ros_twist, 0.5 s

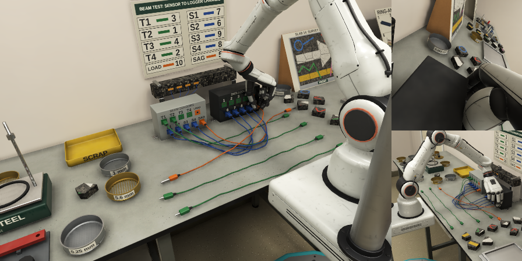R 629 -129 44, 4 0 -100, -10 -99 0, 7, tips 20 52 176, 34 82 179, 8 79 178, -14 60 81, -31 59 74. Base. Camera -234 552 539, 80 -34 -49, -44 -90 -9

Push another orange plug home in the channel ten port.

twist: {linear: {x: -0.005, y: -0.004, z: 0.011}, angular: {x: 0.00, y: 0.00, z: 0.00}}
gripper: {position: 0.023}
thumb: {thumb_x: -0.001, thumb_y: -0.043, thumb_z: 0.011}
index: {index_x: 0.002, index_y: 0.024, index_z: 0.005}
middle: {middle_x: 0.002, middle_y: 0.026, middle_z: 0.006}
ring: {ring_x: 0.001, ring_y: -0.002, ring_z: 0.016}
little: {little_x: 0.001, little_y: -0.004, little_z: 0.014}
cmd_vel: {linear: {x: 0.000, y: 0.000}, angular: {z: 0.000}}
